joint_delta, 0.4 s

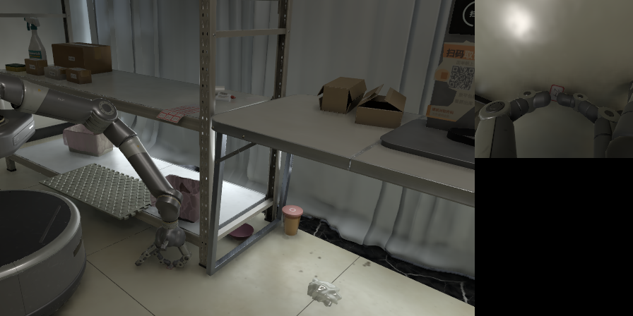R joints -37 107 -45 67 -78 -49 -4, 604 72 8, 0 -1 -100, -95 33 -1, 8, tips 0 -17 158, 30 124 157, 0 15 160, -30 123 158. Torso joints 327. Camera 614 -1237 957, 17 92 -36, 99 -16 3

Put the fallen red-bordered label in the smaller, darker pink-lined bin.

R503499503493489497567515t500492500i500500500m500508500r500502499
